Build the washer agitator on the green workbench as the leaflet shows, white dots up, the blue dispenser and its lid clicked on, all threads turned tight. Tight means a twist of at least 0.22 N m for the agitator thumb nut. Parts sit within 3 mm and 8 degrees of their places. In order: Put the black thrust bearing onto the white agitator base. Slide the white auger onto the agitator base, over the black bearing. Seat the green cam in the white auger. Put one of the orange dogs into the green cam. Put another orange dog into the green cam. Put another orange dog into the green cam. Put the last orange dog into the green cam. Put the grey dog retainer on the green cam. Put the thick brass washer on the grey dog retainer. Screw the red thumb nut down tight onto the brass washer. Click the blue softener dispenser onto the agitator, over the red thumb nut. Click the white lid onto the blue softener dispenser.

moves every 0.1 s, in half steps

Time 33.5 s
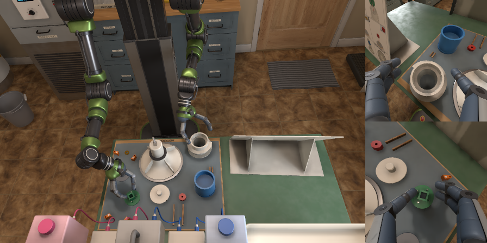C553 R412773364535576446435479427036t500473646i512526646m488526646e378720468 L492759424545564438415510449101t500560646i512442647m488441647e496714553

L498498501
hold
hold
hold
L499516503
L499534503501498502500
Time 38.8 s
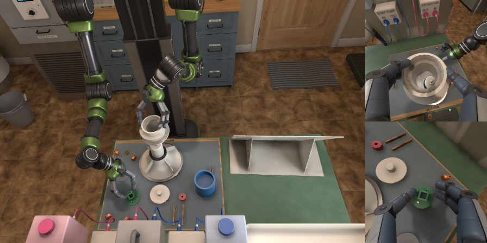C553 R412773364535576446435479427036t500473646i512526646m488526646e378721468 L445710408482566427407512534074t500546645i512462646m488448646e488728506

L480504514495544508500t500480498i500510499m500524499
L487502510496528506500t500479498m500525499
L494500507498516505500t500482498i500505499m500521499
L497498503499506503500t500488499i500498501m500518500
Lt500492499i500494501m500516500
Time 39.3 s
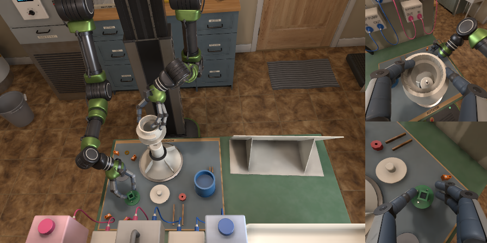C553 R412773364535576446435479427036t500473646i512526646m488526646e378721468 L443710409468564430413510548069t500544645i512469646m488447646e488728506

Lt500494500i500492501m500514500
Lt500495500i500493500m500513500
L499514503t500496500i500495500m500512500
L495540504t500493500i500499500m500516500
L494568507t500487499i500504500m500520500
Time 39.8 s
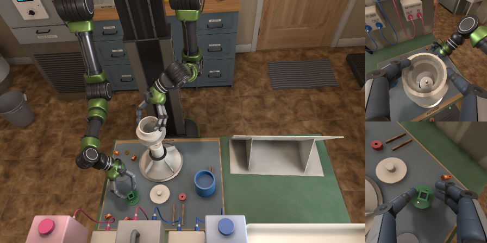C553 R412773364535577446435479427036t500473646i512526646m488526646e378721468 L442714409468564430413510548074t500546645i512462646m488448646e488728507

L494586507t500480498i500510499m500524499
L496590506t500478497i500510499m500525499
L498582505t500481498i500506499m500522499
L500572504t500487499i500498500m500519500
L501564504t500491500i500494501m500517500
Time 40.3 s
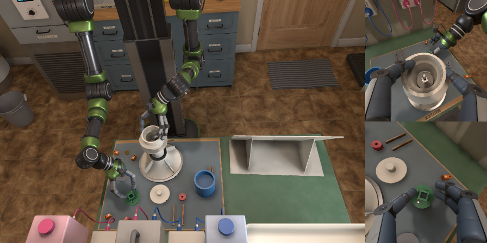C553 R412773364535576446435479427036t500473646i512526646m488526646e378721468 L442731410468564430413510548069t500544645i512470645m488447646e491727518

L501560502t500494500i500492501m500515500
L501558502t500495500i500493501m500513500
L501552502t500495500
L500546504t500492500i500499500m500517500
L500540504t500486499i500505499m500521499
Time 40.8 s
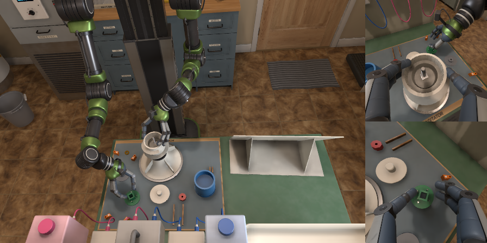C553 R412773364535576446435479427036t500473646i512526646m488526646e378721468 L442742410468564430413510548074t500546645i512463646m488448646e491726522

L500532504t500480498i500510499m500525499
L499522503i500509499
Lt500483498i500504499m500521499
L501504502t500488499i500497500m500518500
L501500502t500492500i500493501m500516500
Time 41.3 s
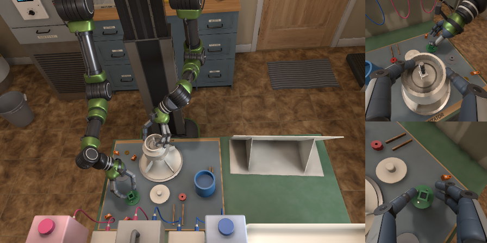C553 R412773364535576446435479427036t500473646i512526646m488526646e378721468 L442746410468564430413510548069t500544645i512469645m488447646e492726523

Lt500494500i500492501m500514500
Lt500495500i500493501m500513501
R501502502 Lt500496500i500497501m500509501
R501516502 Lt500498500i500502500m500503500
R501534502 Lt500501500m500499500
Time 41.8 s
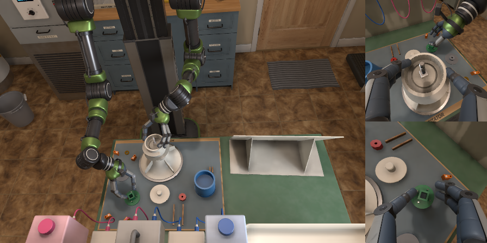C553 R412774364535576446435479427036t500473646i512526646m488526646e379720468 L442746410468564430413510548074t500546645i512463647m488446646e492726523

R501546502 Lt500502500i500501499m500498500
R501550502 Lt500503500i500498500m500497500
R501544502 Lt500504500i500496500m500496500
R501536502 L501498502t500510500i500481500m500490500
R501524502 L501486502i500481500m500493500
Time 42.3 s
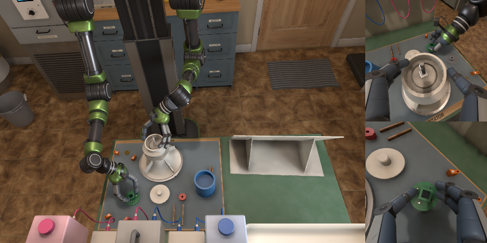C553 R412783364536576446435479427036t500473646i512526646m488526646e379720466 L442746410468564430413510548090t500554646i512454647m488439647e492726523

L501470502m500498500
L501454502m500504500
L499448503m500506500
L499458503
hold
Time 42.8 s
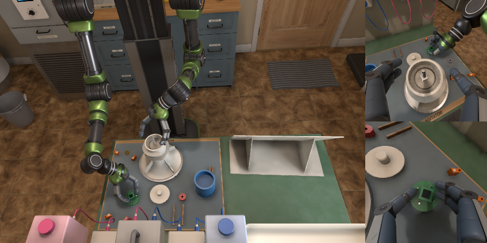C553 R412784364535576446435479427036t500473646i512526646m488526646e379720466 L442738410468564430413510548097t500557645i512444646m488443646e491726521

hold
L501496502
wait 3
Rt500505500i500496500m500496500
Rt500512500i500489500m500489500
Rt500504500i500498500m500498500
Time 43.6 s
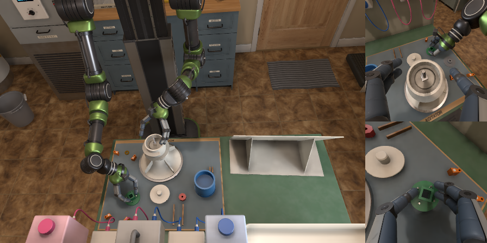C553 R412784364535576446435479427028t500477646i512522646m488522646e379720466 L442737410468564430413510548097t500557645i512444646m488443646e491726521

Rt500505498i500496499m500496499
Rt500507497i500495498m500494498
Rt500512496i500491498m500490498
Rt500510497m500491498
Rt500508497m500490497
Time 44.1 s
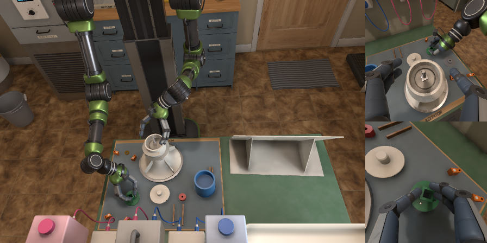C553 R412784364535576446435479427017t500483644i512513645m488521647e379720466 L442737410468564430413510548097t500557645i512444646m488443646e491726521

Rt500507498m500488497
Ri500498500
hold
hold
R501472504t500509497 L503496514490508487500t500496500i500505500m500505500
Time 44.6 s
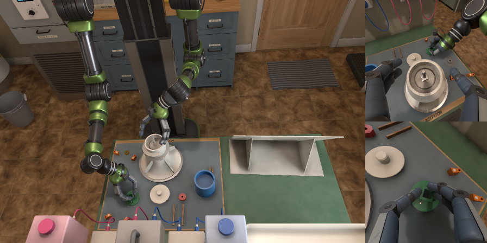C553 R412784364535576446435478427015t500483645i512510644m488520647e379720466 L442737410468564430413510548097t500557645i512444646m488443646e491726521

R505444509 L508494525478516472500t500488500i500513500m500513500
R520412524 L513492538467526455500t500488500i500513500
R536392542 L516494547463532444500t500488500i500513500m500512500
R548378558t500508498m500487496 L518494553460540436500t500488500i500512500m500512500
R558370566 L522500556463544433500t500488500i500512500m500512500
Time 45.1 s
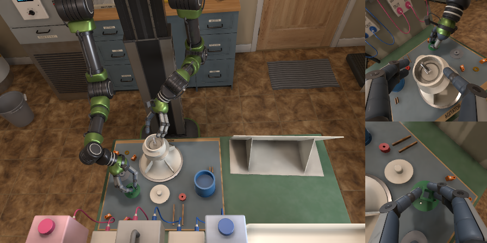C553 R416768369535576446435478427015t500484645i512510644m488520647e380722473 L444736416473558423430543557065t500542646i512461646m488459646e495725528

R560366571 L524506557466548429500t500488500i500512500m500512500
R562364572 L524512555471550430500t500488500i500512500m500512500
R563364574500500500500 L520518552474552428500t500498500i500502500m500502500
R562370572500504500500 L519524550477552430500t500491498i500507499m500507499
R555392564500526504500 L518530547481554428500t500498500i500501500m500502500
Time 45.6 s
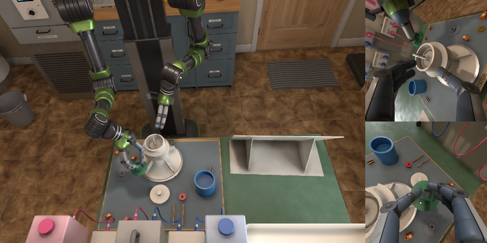C553 R429741383534577446435478428015t500484645i512510644m488520647e382725480 L448739427472554420482578559040t500529645i512473646m488471646e502722535

R546416553498548507500 L517534545485554429500t500491498i500507499m500507499
R538438543498564505500 L516538541489556427500t500499501i500501501m500502501
R533448536498568501500 L514540537492556428500t500495499i500504499m500504499
R527458530498562494500 L513542534493558428500t500502501i500499501m500500501
R522466524499552492500 L512544532495556427500
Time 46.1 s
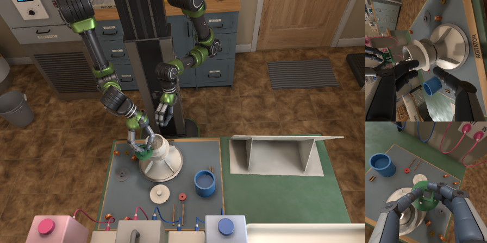C553 R436728392509577437413475457015t500484645i512510644m488520647e385726487 L452746435471561427544577547028t500522645i512478646m488477646e509720535

R514478518499534492500 L512544532498556428500
L510544531500556427500
L508542527500552429500
L506540526502548433500
L504534522501542442500
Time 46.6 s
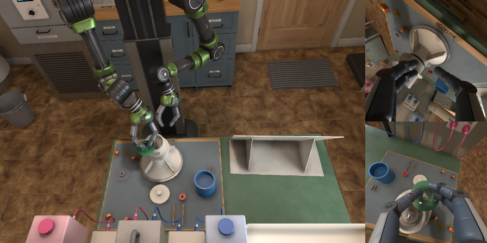C553 R438725394502577436407478471015t500484645i512510644m488520647e386726488 L454756440478574437588543520032t500525645i512476647m488476647e514721529

L505528519503534452500
L503518514500522468500
hold
L500502504500504494500
hold
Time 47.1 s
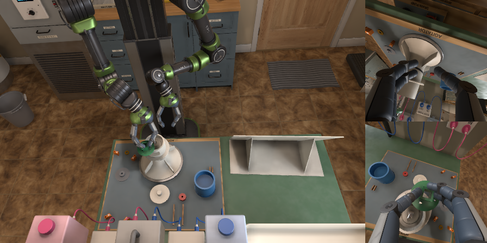C553 R438725394502576436407478471015t500484645i512510644m488520647e386726488 L455760443486579440597522506032t500525645i512476647m488476647e516721525

hold
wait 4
R496498501
hold
hold
hold
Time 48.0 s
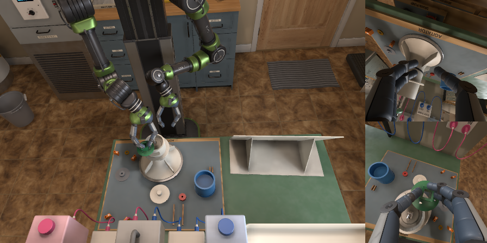C553 R438725394502576436407478471015t500484645i512510644m488520647e386726488 L455760443486579440597522506032t500525645i512476647m488476647e515721525

hold
R509500524
R517500545501500502500
R526500567499502503500
R527500575500502504500t500507497m500486495
R525502570
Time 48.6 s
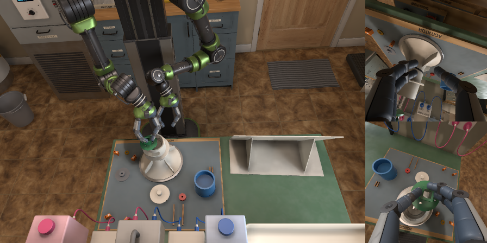C553 R441726402501576435407477472015t500484645i512510644m488520647e385727493 L455760443486579440597522506032t500525645i512476647m488476647e516721525

R521506559
R515520539
R509532522
R502548512
R500556504
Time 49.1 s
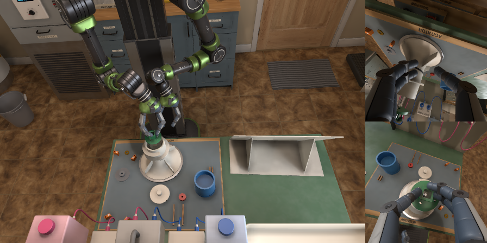C553 R444730409500576436407476472015t500483645i512510644m488520647e382727499 L455760443486579440597522506032t500525645i512476647m488476647e515721525

R499556503
R499546503
R499530503
hold
hold
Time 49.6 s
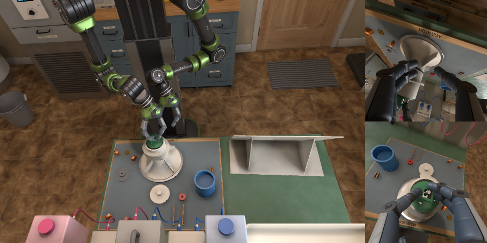C553 R444739410500576436407476472015t500483645i512510644m488520647e379728502 L455760443486579440597522506032t500525645i512476647m488476647e515721525

hold
hold
hold
R499504503496500501500
R499508503494500500500
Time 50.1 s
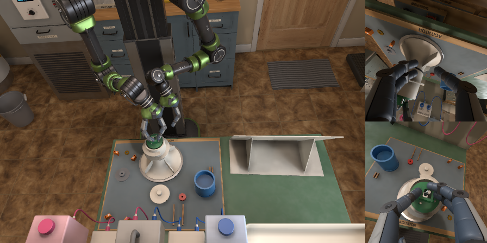C553 R444739409500576435407476472015t500483645i512510644m488520647e379728502 L455760443486579440597522506032t500525645i512476647m488476647e515721525

R499512503492498501500
R500514504492498501500
R499498503500500500500
R499498503500500500500
Rt500506499m500485495
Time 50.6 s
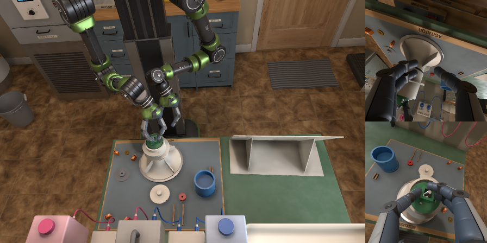C553 R444739409501574433407476472015t500484644i512510644m488521647e378728504 L455760443486579440597522506032t500525645i512476647m488476647e515721525

hold
hold
hold
hold
R497500503498500501500
R497498503496500501500
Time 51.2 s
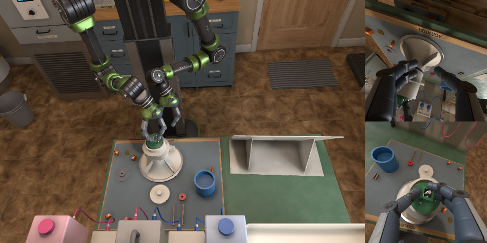C553 R444739409501574433407475472015t500483645i512510644m488520647e378728504 L455760443486579440597522506032t500525645i512476647m488476647e515721525

R497498503496496501500
R497500503498490501500
R499500503500494500500
R499500503500506500500
R500498504500512500500
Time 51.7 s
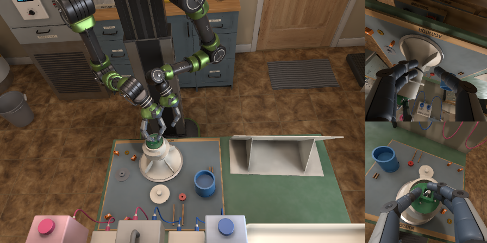C553 R444739410501573432408475471015t500483645i512510644m488520647e377728504 L455760443486579440597522506032t500525645i512476647m488476647e515721525

R500498504500514500500
R497498503500504500500
R496498501500490500500
R496498501500486500500
R496500500500492500500
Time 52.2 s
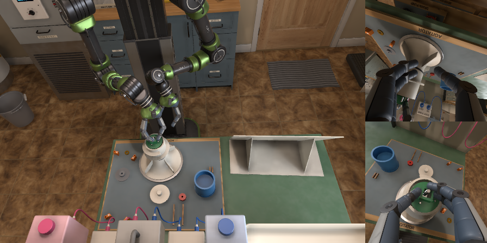C553 R443739410502573432408475470015t500483646i512510644m488520647e377728505 L455760443486579440597522506032t500525645i512476647m488476647e515721525

R499500498498504501500
R502500499500514500500
hold
R501500504500502500500
R499500503499494498500
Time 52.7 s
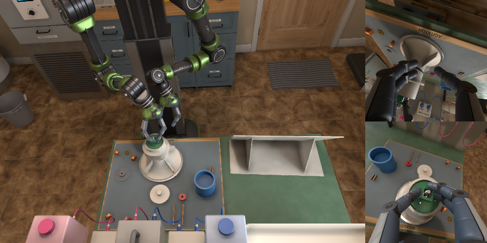C553 R444740410499573432407474474015t500483646i512510644m488520647e377728504 L455760443486579440597522506032t500525645i512476647m488476647e515721525

hold
hold
hold
hold
hold
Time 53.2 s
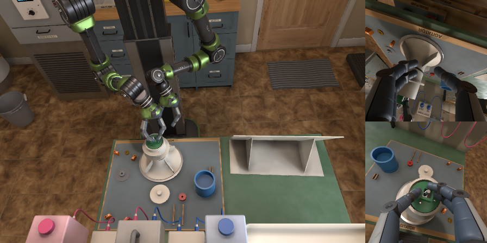C553 R443740410501573432407475472015t500483646i512510644m488520647e377728505 L455760443486579440597522506032t500525645i512476647m488476647e515721525

R502500499
R501500497
R502500499500494500500
R503498501500492500500
R501498504500500500500
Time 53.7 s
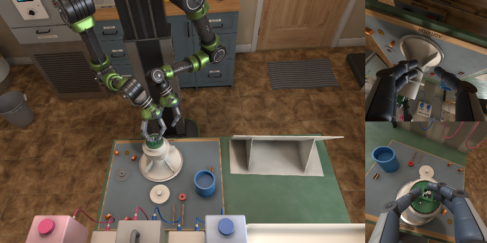C553 R444740409503573432408475470015t500483646i512510644m488520647e377728504 L455760443486579440597522506032t500525645i512476647m488476647e515721525

R502500506500510500500
R500500506500514500500
R498502505498508501500
R493502505498496501500
R492502501500486500500
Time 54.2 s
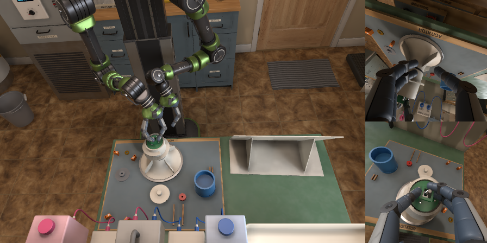C553 R444740410500573432407475473015t500483646i512510644m488520647e377728505 L455760443486579440597522506032t500525645i512476647m488476647e515721525

R493500498500488500500
R497498497500496500500
R501500497500510500500
R503500497500516500500
R503500501500508500500
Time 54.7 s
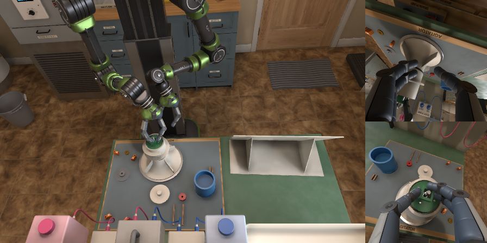C553 R444740409499573432407475475015t500483646i512510644m488520647e377728504 L455760443486579440597522506032t500525645i512476647m488476647e515721525

R501500504500498500500
hold
hold
R499498503500498500500
R499498503
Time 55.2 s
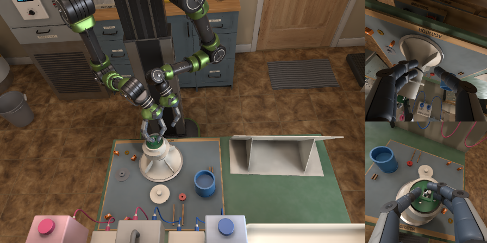C553 R444740409500573432407475473015t500483646i512510644m488520647e377728505 L455760443486579440597522506032t500525645i512476647m488476647e515721525

hold
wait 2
R498500501
R500500500500496500500
R501502502500490500500
R502500506500494500500
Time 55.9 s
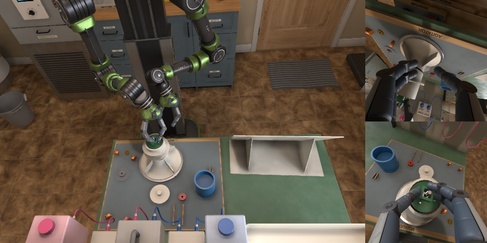C553 R444740409502573432408475470015t500483646i512510644m488520647e377728505 L455760443486579440597522506032t500525645i512476647m488476647e515721525

R503500507500506500500
R501500508500512500500
R497500510500514500500
R494498507500504500500
R491498504500490500500
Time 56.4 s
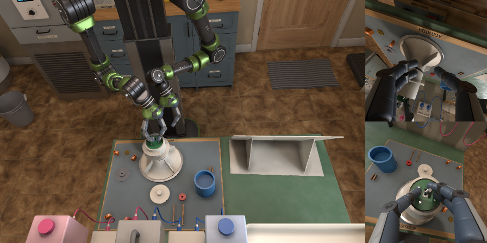C553 R444741410499573432407475474015t500483646i512510645m488520647e377728505 L455760443486579440597522506032t500525645i512476647m488476647e515721525

R491500499500486500500
R492500497500492500500
R498500494500504500500
R502500493500514500500
R503500497
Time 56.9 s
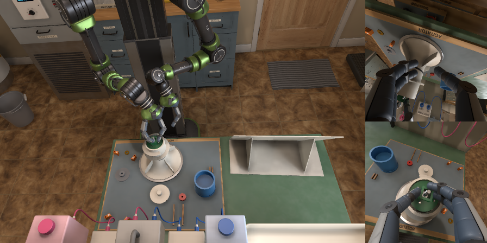C553 R443741409500573432407475473015t500482646i512510644m488519647e377728505 L455760443486579440597522506032t500525645i512476647m488476647e515721525

R501500504500502500500
R500500506500496500500
R498498507500494500500
hold
R499498503
